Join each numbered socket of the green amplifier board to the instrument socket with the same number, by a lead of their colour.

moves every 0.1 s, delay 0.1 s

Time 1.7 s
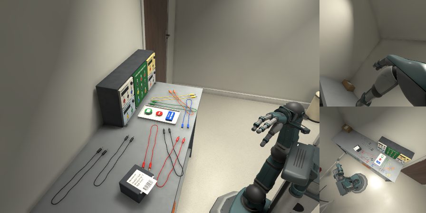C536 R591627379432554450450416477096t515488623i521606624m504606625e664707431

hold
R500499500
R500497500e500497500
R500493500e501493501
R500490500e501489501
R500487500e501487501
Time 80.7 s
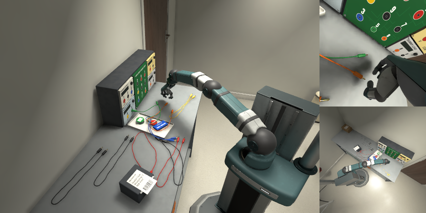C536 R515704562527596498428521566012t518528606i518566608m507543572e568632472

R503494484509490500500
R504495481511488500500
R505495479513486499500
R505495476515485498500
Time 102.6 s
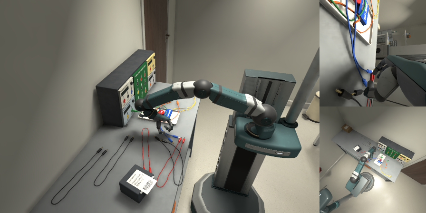C536 R511707468527580446589500546012t518528606i517565608m506544574e553626463

R500519500501501500500
R502514497501500500500
R505509493500499501500
R507504490500498501500
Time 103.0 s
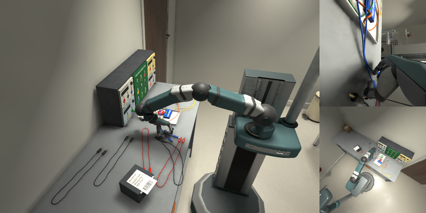C536 R511714467527581447589500545012t518528606i517565608m506544574e551630463

R507502489500498500500
R507502490500498500500
R506502491500498500500
R504502494i500501500
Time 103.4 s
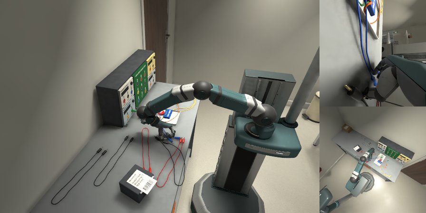C536 R514715462528581448588500548011t518528606i517565607m506544574e552626461

R502502498t500500501
Ri500501501
Rt500504501i500496501
hold
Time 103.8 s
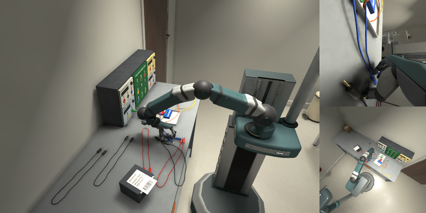C536 R515715461528581449587500549011t517529606i518565607m506544574e552625460

R500503500t500504500i500496500
Rt500503500i500495500
Ri501495500
hold
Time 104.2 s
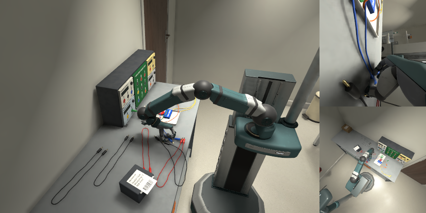C536 R515715461528581449587500548005t517533606i518562607m506544574e552625460

Rt501497500i501496500
Rt501500499i500498499m500500499
Rt501504498i501495498m500500497
Rt501509496i501492496
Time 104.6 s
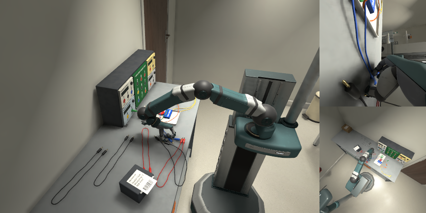C536 R515715461528581449587500548004t517532606i518559607m506544574e552625460

Rt501509496m500500497
Ri502491497m500500497
Rm500500497
Rt501508496i502491496m500500497
